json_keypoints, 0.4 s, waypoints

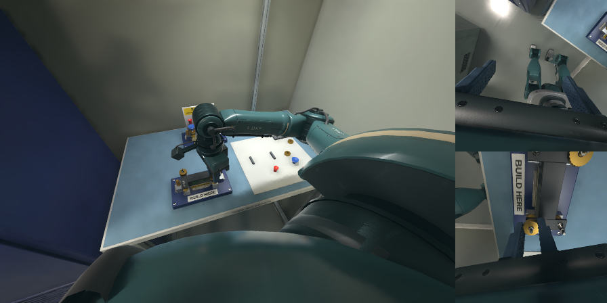R 357 -171 76, 0 0 -100, 100 -3 0, 22. L 300 217 337, 0 0 -100, 0 -100 0, 110. Base. Head -34 46. Camera 95 -45 478, 58 -40 -71, -57 -82 0
{"right": {"points": [356.8, -170.6, 196.1, 335.4, -170.1, 76.2, 377.6, -171.3, 76.1]}, "left": {"points": [299.7, 217.1, 456.6, 299.9, 152.0, 336.7, 299.8, 282.0, 336.6]}, "base": [0.0, 0.0, 0.000], "head": [-0.601, 0.795]}

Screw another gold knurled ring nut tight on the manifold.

{"right": {"points": [357.2, -170.6, 196.1, 337.3, -188.9, 76.2, 376.6, -153.1, 76.0]}, "left": {"points": [300.2, 216.8, 456.5, 300.4, 151.7, 336.5, 300.2, 281.7, 336.5]}, "base": [-0.4, -0.2, 0.000], "head": [-0.599, 0.794]}
